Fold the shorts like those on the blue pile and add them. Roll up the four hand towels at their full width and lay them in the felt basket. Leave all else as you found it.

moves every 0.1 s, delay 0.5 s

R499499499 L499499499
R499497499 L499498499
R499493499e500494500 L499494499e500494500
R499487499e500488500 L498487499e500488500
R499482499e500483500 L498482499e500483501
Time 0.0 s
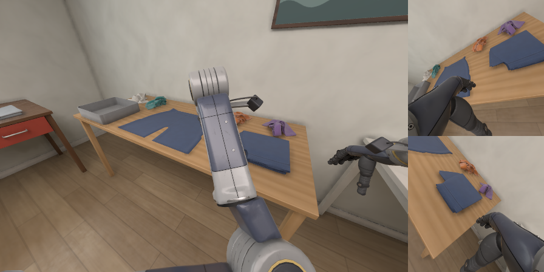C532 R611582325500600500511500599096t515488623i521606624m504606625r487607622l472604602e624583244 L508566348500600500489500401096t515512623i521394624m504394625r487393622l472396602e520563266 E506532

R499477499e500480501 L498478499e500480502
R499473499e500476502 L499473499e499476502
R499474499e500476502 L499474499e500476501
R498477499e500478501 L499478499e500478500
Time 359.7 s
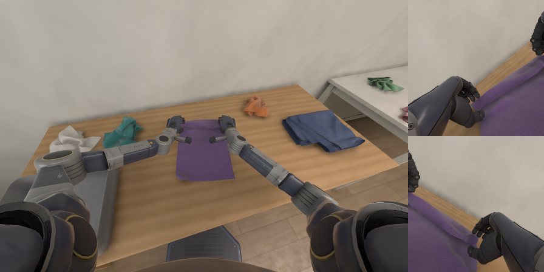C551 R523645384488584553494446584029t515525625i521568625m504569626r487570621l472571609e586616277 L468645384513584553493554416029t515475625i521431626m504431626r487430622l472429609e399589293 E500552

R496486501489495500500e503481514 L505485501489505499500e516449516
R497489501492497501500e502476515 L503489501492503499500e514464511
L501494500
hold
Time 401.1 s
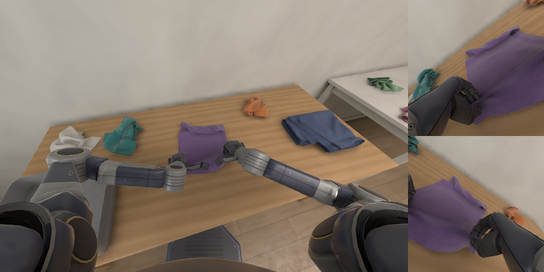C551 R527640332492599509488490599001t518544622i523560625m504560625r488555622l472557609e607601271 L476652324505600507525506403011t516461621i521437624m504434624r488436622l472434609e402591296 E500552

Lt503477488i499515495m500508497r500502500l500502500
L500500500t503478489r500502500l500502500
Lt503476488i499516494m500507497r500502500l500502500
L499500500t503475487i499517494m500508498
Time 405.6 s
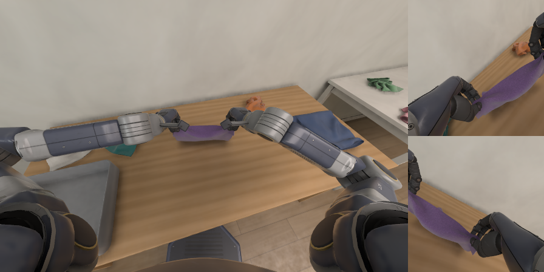C551 R526601345485597520489478597001t518544622i523560625m504560625r488555622l472557609e606587286 L472601344515597521493522403001t518457622i522439626m504442625r488446622l472445609e386556289 E500552

R500463509504500503500 L499464508504500497500i497523491e501505503
R500463504504500503500 L499463503504501497500r500501500e501504502
R501463501504500503500 L499463501504501497500t501470483m501510495e503504504
R501463500504499503500 L500463501504500497500i495524490r500502500l501501500e505503507
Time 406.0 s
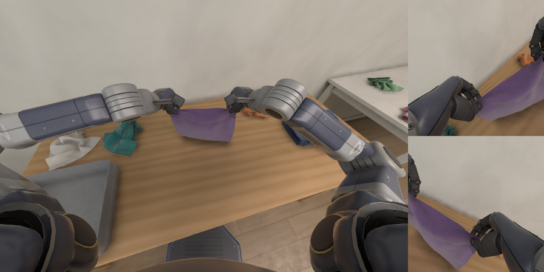C551 R526584352481595525489473596001t518545622i523560625m504561625r488555622l472557609e605579292 L472584351518595526494527404000t519457622i523439626m504443625r488447622l472445609e386548288 E500552

R500463501504499503500 L500464501503500497500
R500464501504500503500 L500464501503500497500e506498507
R501463501504500503500 L499463501504500498500m501509496l500501500e508501510
R501465501503500503500 L500466501504501498500
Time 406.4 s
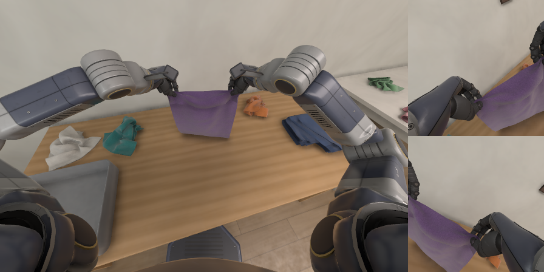C551 R526568357477593530491468594001t518545622i523560625m504561625r488555622l472557609e604570296 L472568355522592531494533406000t520456622i525439626m504444625r488447622l472446609e386547288 E500552

R500479500502500502500 L500478500
R500493499 L500492499501500499500
L500499499
hold
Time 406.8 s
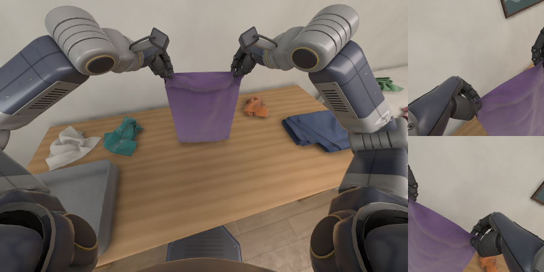C551 R525552358473590535491462592001t518545622i523560625m504561625r488555622l472557609e603563298 L472552356526590536496538408000t518455622i518438626m503445624r488449622l473446609e388547291 E500552

hold
hold
hold
R500500499e502498499
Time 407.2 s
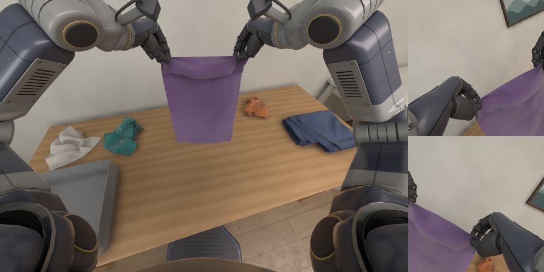C551 R526542358470588537492459591001t518545622i523560625m504561625r488555622l472557609e602558300 L472542357528588539496541409000t518455622i518438626m503445624r488449622l473447609e390546293 E500552

hold
hold
hold
hold
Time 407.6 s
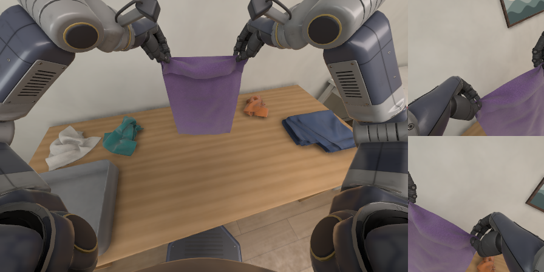C551 R526543358470588537492459591001t518545622i523560625m504561625r488555622l472557609e602558300 L472542357529588539496541409000t518455622i518438626m503445624r488449622l473447609e390546292 E500552

hold
hold
hold
hold
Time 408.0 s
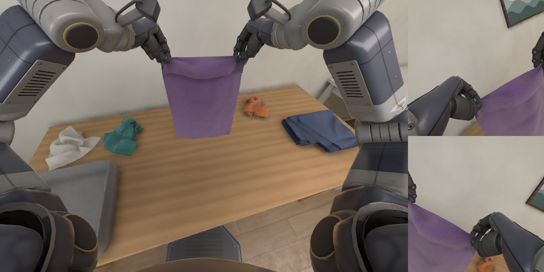C551 R526543359471588537493459591001t518545622i523560625m504561625r488555622l472557609e602558299 L472542357529588539496541409000t518455622i518438626m503445624r488449622l473447609e390546292 E500552

hold
hold
hold
hold
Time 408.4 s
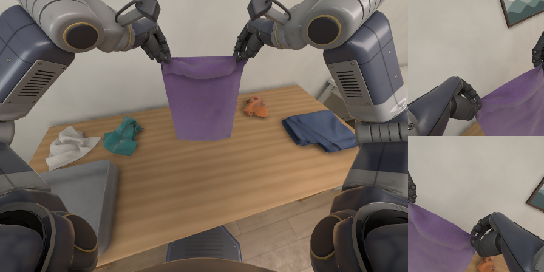C551 R526543359470588537493459591001t518545622i523560625m504561625r488555622l472557609e602558299 L472542357529588539496541409000t518455622i518438626m503445624r488449622l473447609e390546292 E500552

hold
hold
hold
Le505511508
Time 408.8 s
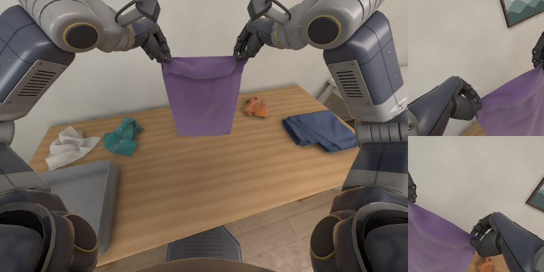C551 R526543359470588537493459591001t518545622i523560625m504561625r488555622l472557609e602558299 L472542357529588539496541409000t518455622i518438626m503445624r488449622l473447609e390546292 E500552

Le509520514
Le509516512
hold
hold
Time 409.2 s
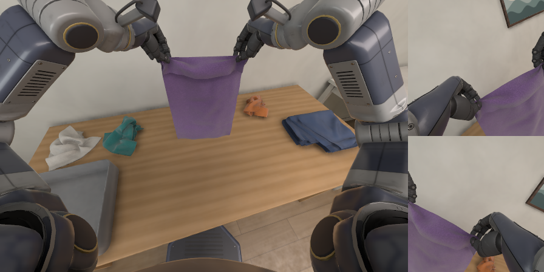C551 R526543359470588537493459591001t518545622i523560625m504561625r488555622l472557609e602558299 L472542357529588539496541409000t518455622i518438626m503445624r488449622l473447609e390546292 E500552

hold
B499499501
B496493505
B490481514
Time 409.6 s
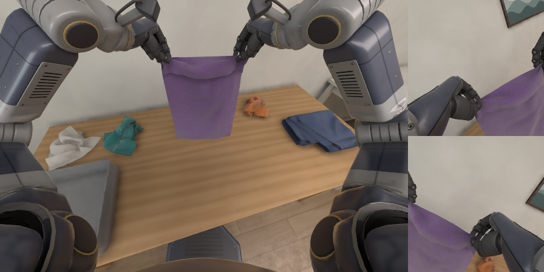C551 R526543359470588537493459591001t518545622i523560625m504561625r488555622l472557609e602558299 L472542357529588539496541409000t518455622i518438626m503445624r488449622l473447609e392552296 E500552

B484468523
B479458530
B476451534
B474447538
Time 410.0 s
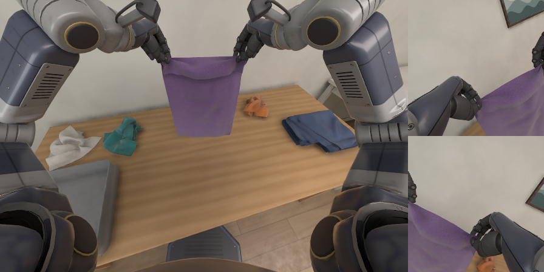C551 R526543359470588537493459591001t518545622i523560625m504561625r488555622l472557609e603558299 L472543357529588539496541409000t518455622i518438626m503445624r488449622l473447609e392552296 E500552

B474446539
B475449537
B478455532
B482464526
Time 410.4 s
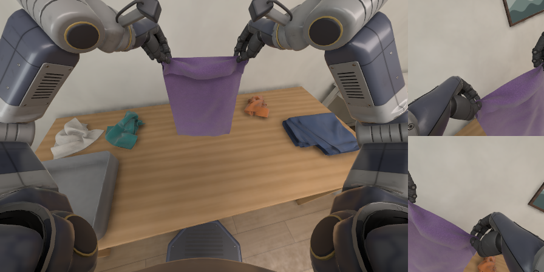C551 R526543358471588537492459591001t518545622i523560625m504561625r488555622l472557609e604558298 L473543356529588539496541409000t517455622i518438626m503445624r488449622l473447609e394552296 E500552

B488475519
B494487510
hold
hold
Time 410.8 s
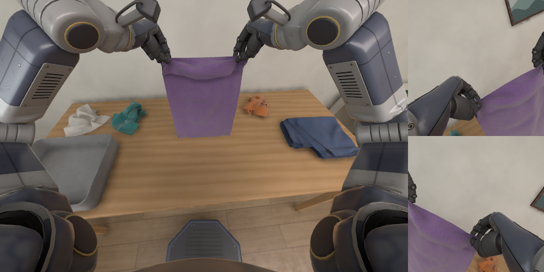C551 R526543359470588537493459591001t518545622i523561625m504560625r488555622l472557609e602558300 L472543357528588539496541409000t517455622i518438626m503444624r488449622l473447609e392552297 E500552

hold
hold
Rm501490496
hold
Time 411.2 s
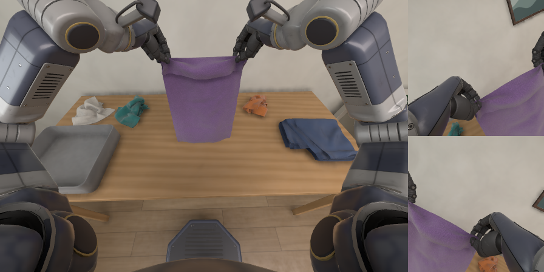C551 R525543359470588538493459591000t519545622i523561625m504560625r488555622l472557609e601558301 L472542357528588539496542409000t517455622i518439626m503444625r488449622l473447609e391553297 E500552

hold
Ri497478491
Rr500499500
hold
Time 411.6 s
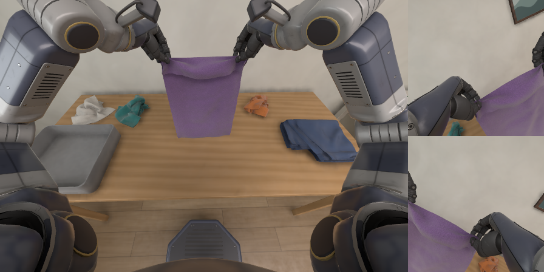C551 R526543359471588537492459591000t519545622i523561625m504560625r488555622l472557609e603558299 L472543357529588539496541409000t517455622i518439626m503444625r488449622l473447609e393552296 E500552

Rt500528484l501499500
Rm500492496
Rt499529484i492480492
hold
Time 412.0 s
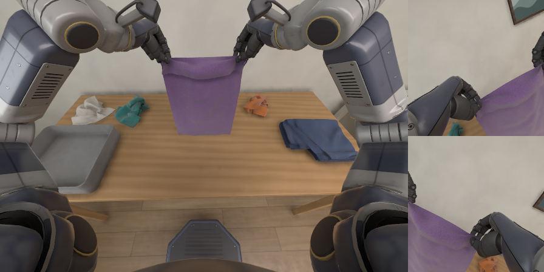C551 R526543359470588537493459591000t519545622i524560625m504560625r488555622l472557609e602558299 L472543357529588539496541409000t517455622i518439626m503444625r488449622l473447609e392552296 E500552

Ri494479491
Ri498476490r500499500l500499500
Rt502528484
Rm501492497
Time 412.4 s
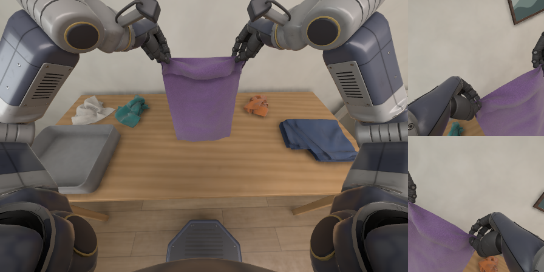C551 R526543359470588537493459591000t521544622i528559625m504557624r488554622l473556609e602558299 L472543357529588539496541409000t517455622i518439626m503444625r488449622l473447609e392552296 E500552

hold
hold
Rt500529483
Rr500499500
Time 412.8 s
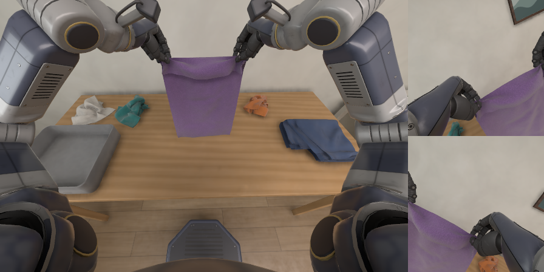C551 R526543359470588537493459591000t520545622i525561626m504557624r488554622l473555609e602558299 L472543357529588539496541409000t517455622i518439626m503444625r488449622l473447609e392552296 E500552

hold
hold
hold
hold
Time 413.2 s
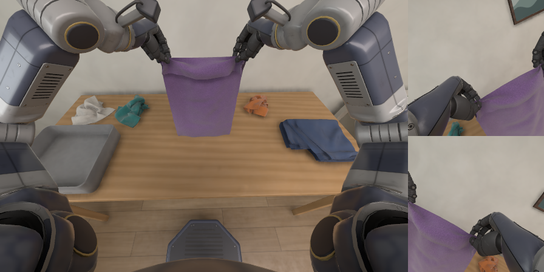C551 R526543359470588537493459591000t520545622i525560626m504557624r488553622l473555609e602558299 L472543357529588539496541409000t517455622i518439626m503444625r488449622l473447609e392552296 E500552

hold
hold
hold
hold
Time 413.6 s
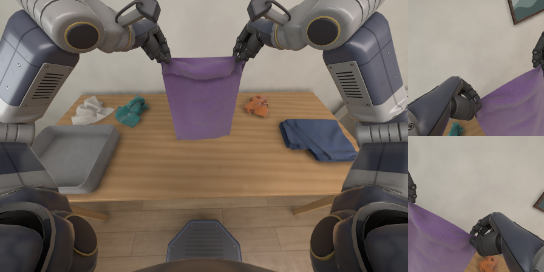C551 R526543359470588537493459591000t520545622i525560626m504557624r488552622l473555609e602558299 L472543357529588539496541409000t517455622i518439626m503444625r488449622l473447609e392552296 E500552

hold
hold
hold
hold
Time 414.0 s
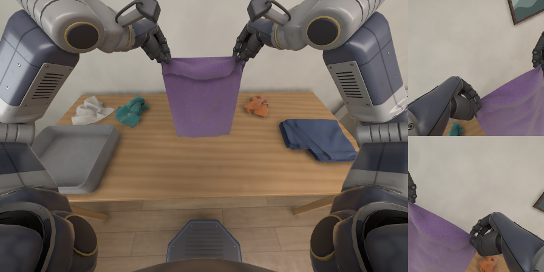C551 R526543359470588537493459591000t520545622i525560626m504557624r488552622l473555609e602558299 L472543357529588539496541409000t517455622i518439626m503444625r488449622l473447609e392552296 E500552

hold
hold
hold
hold
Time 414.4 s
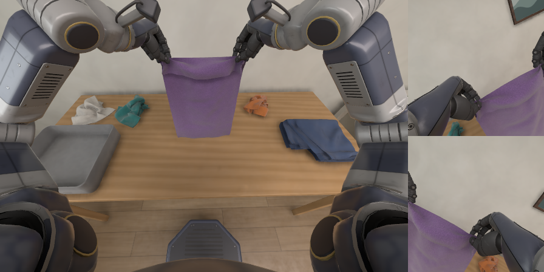C551 R526543359470588537493459591000t520545622i525560626m504557624r488552622l473555609e602558299 L472543357529588539496541409000t517455622i518439626m503444625r488449622l473447609e392552296 E500552

hold
hold
hold
hold
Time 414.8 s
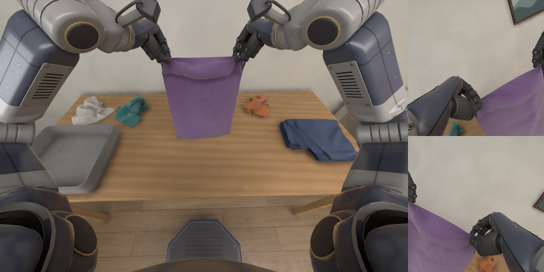C551 R526543359470588537493459591000t520545622i525560626m504557624r488552622l473555609e602558299 L472543357529588539496541409000t517455622i518439626m503444625r488449622l473447609e392552296 E500552

hold
hold
hold
R500500497 L500500497
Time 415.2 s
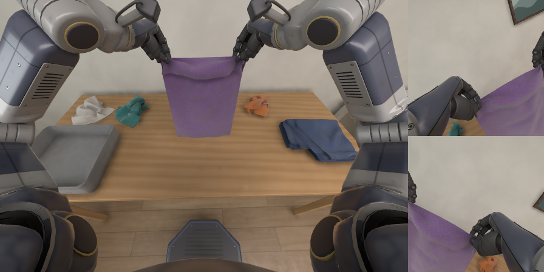C551 R526543359470588537493459591000t520545622i525560626m504557624r488552622l473555609e602558299 L472543357529588539496541409000t517455622i518439626m503444625r488449622l473447609e392552296 E500552

R500501486500499502500 L499501488500502498500
R500503475499498504500 L498503478499504496500
R500504470499497504500 L498504473499505496500
R500504470499497504500 L498504473499505496500
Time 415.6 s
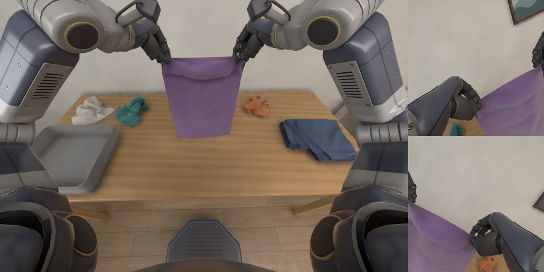C551 R526543359470588537493459591000t520545622i525560626m504557624r488552622l473555609e602558299 L472543357529588539496541409000t517455622i518439626m503444625r488449622l473447609e392552296 E500552

R500504471498497505500e508510491 L498505474499505496500e492513489
R500504472499497505500 L499506474498505496500e491513488
R500508471499497502500 L499508472
R500511470 L500511471499502499500
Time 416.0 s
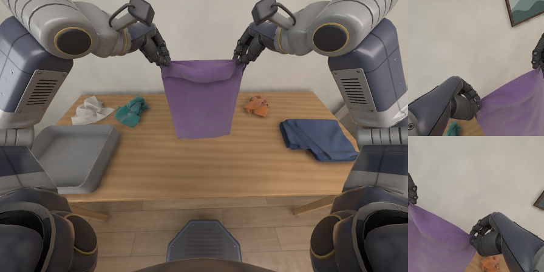C551 R525544353467587536492459591000t520545622i525560626m504557624r488552622l473555609e604560298 L472544352532587537495541409000t517455622i518438626m503444625r488449622l473447609e390555294 E500552

R501512471500499500500 L500512471
R500513473500499500500 L500513473500501500500
R500516484 L500516484
R500519497 L500519497
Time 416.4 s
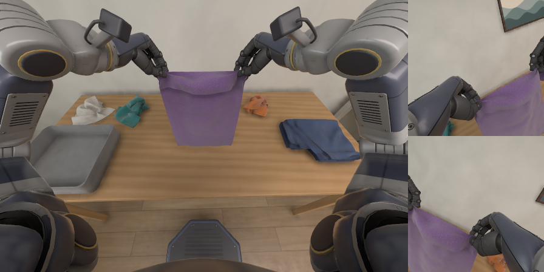C551 R525546341460585534492460591000t520545622i525560626m504557624r488552622l473555609e607565294 L471546341540585533490540409000t517455622i518438626m503444624r488449622l473447609e386562290 E500552

R500518509500500499500 L500517509500500501500e500514496
R500515515500501498500e500510497 L501514515500499502500e501507499
R500513517500502498500e498506499 L500513517500498502500
R500513517501502498500e498508499 L501513517501497502500
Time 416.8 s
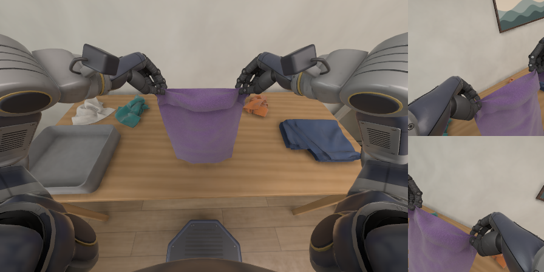C551 R525552329459585533490460591000t520545622i525560626m504557624r488552622l473555609e609569291 L471552329541585532489540409000t517455622i518438626m503445624r488449622l473447609e384566286 E500552

R499516519501502498500 L500517519500497503500
R500519521500502497500 L501520521
R500522522499501497500 L501521522500499502500
R499522523499501498500 L500522522500499503500
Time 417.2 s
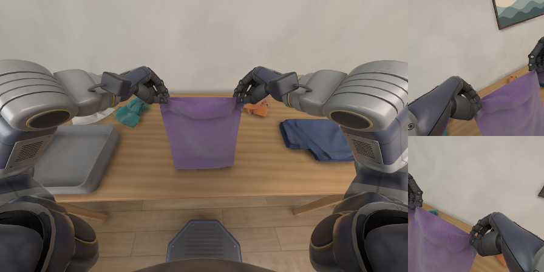C551 R525559331460586533490460591000t520545622i525560626m504557624r488552622l473555609e610575289 L471559332540586532489540409000t517455622i518438626m503445624r488449622l473447609e384572284 E500552

R499522522500502498500 L500522522499498503500e504508502
R500521521500502497500 L500521522499498502500e505507503
R500521521499501497500 L500521521500498502500e506509503
R500522522499501498500 L501521521500499502500e507509504
